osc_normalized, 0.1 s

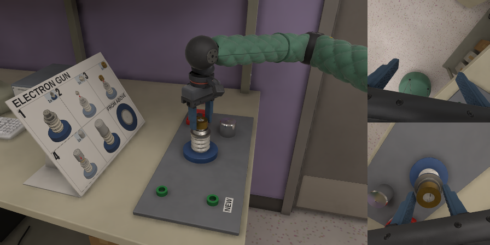R 525 -551 126, 0 0 -100, 82 58 0, 52. L 903 -24 314, 0 0 -100, 0 -100 0, 110. Camera 647 201 557, -8 -87 -49, -99 10 -2

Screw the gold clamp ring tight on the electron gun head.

[-0.001, -0.002, 0.001, 0.000, 0.000, 0.310, 0.05, 0.000, 0.000, 0.000, 0.000, 0.000, 0.000, -1.00]
